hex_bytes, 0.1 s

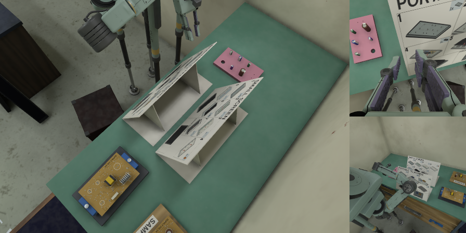R 94 692 660, 28 85 -44, -84 -1 -55, 28. Base. Camera 925, 3 92 39, 100 -3 0

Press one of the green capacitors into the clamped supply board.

7D86C6834867812754C3F800800800
